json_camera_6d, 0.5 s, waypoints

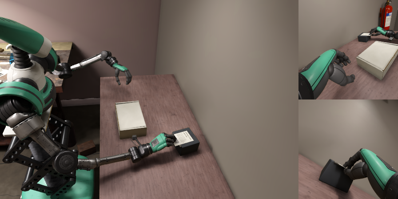R 127 218 1126, 81 15 57, 46 -77 -44, 0, tips 15 39 124, 25 52 126, 6 53 124, -10 40 61, -21 39 55. L -173 -111 1391, 9 98 18, -96 4 29, 40, tips 15 -19 124, 21 -74 126, 4 -74 126, -12 -75 121, -28 -77 109. Base. Camera 1805, 6 -78 -63
{"right": {"position": [0.127, 0.218, 1.126], "rotation": [-0.369, -0.615, 0.697, 0.456, -0.773, -0.441], "gripper": 0.000, "thumb": [0.015, 0.039, 0.124], "index": [0.025, 0.052, 0.126], "middle": [0.006, 0.053, 0.124], "ring": [-0.010, 0.040, 0.061], "little": [-0.021, 0.039, 0.055]}, "left": {"position": [-0.173, -0.111, 1.391], "rotation": [-0.274, 0.199, -0.941, -0.957, 0.037, 0.287], "gripper": 0.040, "thumb": [0.015, -0.019, 0.124], "index": [0.021, -0.074, 0.126], "middle": [0.004, -0.074, 0.126], "ring": [-0.012, -0.075, 0.121], "little": [-0.028, -0.077, 0.109]}, "base": [0.000, 0.000, 0.000]}

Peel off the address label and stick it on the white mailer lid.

{"right": {"position": [0.131, 0.209, 1.119], "rotation": [-0.370, -0.613, 0.698, 0.460, -0.774, -0.435], "gripper": 0.000, "thumb": [0.016, 0.051, 0.120], "index": [0.023, 0.046, 0.123], "middle": [0.006, 0.051, 0.123], "ring": [-0.009, 0.041, 0.058], "little": [-0.021, 0.040, 0.052]}, "left": {"position": [-0.173, -0.112, 1.391], "rotation": [-0.274, 0.199, -0.941, -0.957, 0.037, 0.287], "gripper": 0.040, "thumb": [0.015, -0.019, 0.124], "index": [0.021, -0.074, 0.126], "middle": [0.004, -0.074, 0.126], "ring": [-0.013, -0.075, 0.121], "little": [-0.028, -0.077, 0.109]}, "base": [0.000, 0.000, -0.001]}
